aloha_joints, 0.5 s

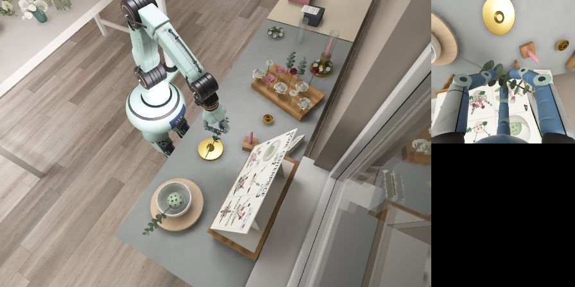R joints 17 4 112 8 52 -69, 420 -107 302, 15 4 -99, 67 73 13, 29, tips 0 -22 146, 20 10 145, -20 14 146. Torso joints 303. Base. Camera 760 -616 1236, -30 40 -87, 87 49 -7
[0.304, 0.065, 1.947, 0.145, 0.901, -1.213, 0.20, 0.000, -0.022, 0.146, 0.020, 0.010, 0.145, -0.020, 0.014, 0.146, 0.303, 0.000, 0.000, 0.000]

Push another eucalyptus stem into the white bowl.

[0.574, 0.099, 2.012, 0.130, 0.817, -1.567, 0.10, 0.000, -0.013, 0.143, 0.011, 0.005, 0.141, -0.008, 0.005, 0.140, 0.303, 0.000, 0.000, 0.000]
